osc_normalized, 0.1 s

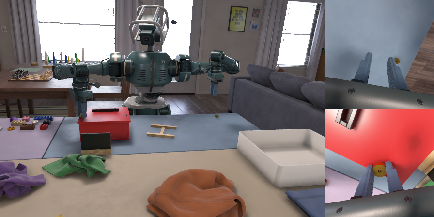R 457 -377 118, 0 0 -100, 73 68 0, 24. L 310 332 180, 1 0 -100, -100 -1 -1, 30. Base. Camera 1605 -227 507, -93 19 -30, 19 98 4

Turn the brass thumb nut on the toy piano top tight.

[0.000, 0.000, 0.000, 0.000, 0.001, -0.339, 0.99, 0.000, 0.000, 0.000, 0.000, 0.000, 0.000, 0.46, 0.000, 0.000, 0.000]
